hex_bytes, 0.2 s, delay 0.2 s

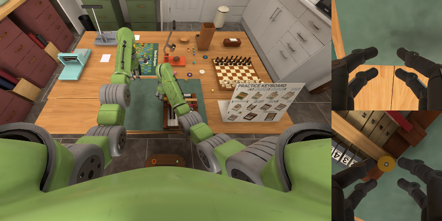R -13 686 460, -2 100 2, -76 0 -65, 32, tips 19 -24 146, 18 24 147, -18 25 146, -18 -24 147. L -197 572 553, -1 100 0, 1 0 -100, 27, tips 18 22 147, 18 -21 147, -18 -21 147, -18 22 147. Base. Head 0 63. Camera 1571, 0 89 45, 100 0 0

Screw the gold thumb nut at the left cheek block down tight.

8007FB7FE800800800DBC80082A8008007D28008007D9800800837801800800800800800800C8C800800800800800800800800800800800800800800800800800
